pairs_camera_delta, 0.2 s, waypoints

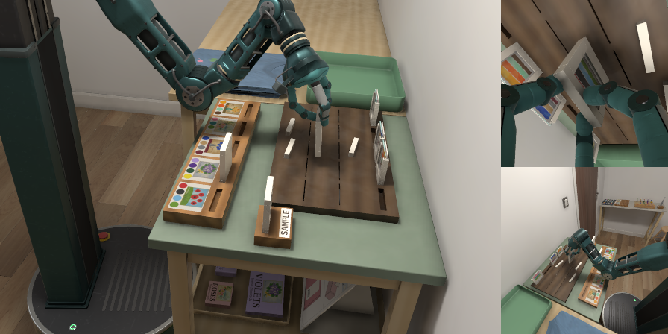R 150 -116 1100, 31 80 51, -34 -41 85, 28, tips 0 -29 153, 6 4 147, -26 15 153. Base. Camera 649, 3 -83 -56

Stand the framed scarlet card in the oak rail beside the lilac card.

position x=-39 y=+22 z=-33 rotation rx=+0.0 ry=+0.4 rz=-0.6 grip=-15 thumb thumb_x=+0 thumb_y=+7 thumb_z=-2 index index_x=-18 index_y=-11 index_z=-15 middle middle_x=+9 middle_y=-6 middle_z=-4 | base forward=+0 left=+0 turn_left=+0.0
